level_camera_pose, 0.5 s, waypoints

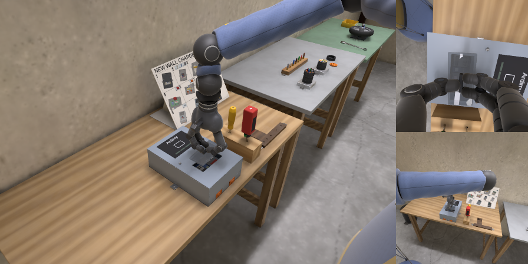R 41 651 760, 1 100 0, -80 0 60, 2, tips 0 -15 158, 15 9 160, -15 10 160. Base. Camera 790, 1 60 80, 100 -2 0
R510663440501600500420500560002t500500500i500500500m500500500 B500500500

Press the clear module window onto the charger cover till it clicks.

R511666440501600500422500563000t500510494i500491495m500491495
